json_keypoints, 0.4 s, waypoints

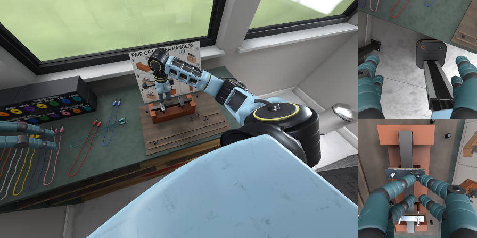R 503 -233 135, 0 1 -100, 95 -31 0, 4, tips 19 -10 131, 19 10 131, -19 10 130, -19 -10 130. L 360 199 379, 0 0 -100, 0 -100 0, 112, tips 19 66 131, 19 -66 131, -19 -66 131, -19 66 131. Base. Head -36 58. Camera 109 -40 631, 42 -31 -85, -59 -81 0
{"right": {"points": [502.7, -233.5, 255.0, 491.7, -229.2, 135.0, 514.0, -236.5, 135.0], "thumb": [18.7, -9.9, 131.2], "index": [18.6, 9.8, 130.6], "middle": [-18.6, 9.7, 130.4], "ring": [-18.6, -9.8, 130.3]}, "left": {"points": [360.7, 199.3, 499.3, 360.5, 133.4, 379.4, 360.4, 265.1, 379.2], "thumb": [18.5, 66.1, 131.0], "index": [18.6, -66.1, 131.1], "middle": [-18.6, -66.1, 131.1], "ring": [-18.6, 66.1, 131.0]}, "base": [0.0, 0.0, 0.000], "head": [-0.632, 1.019]}

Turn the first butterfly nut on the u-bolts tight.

{"right": {"points": [519.1, -230.2, 266.5, 507.7, -238.8, 146.5, 531.5, -221.4, 146.6], "thumb": [18.9, -13.9, 131.1], "index": [18.6, 13.7, 131.6], "middle": [-18.6, 14.4, 131.4], "ring": [-18.6, -14.4, 131.3]}, "left": {"points": [360.8, 199.1, 499.3, 360.6, 133.3, 379.3, 360.5, 265.0, 379.3]}}
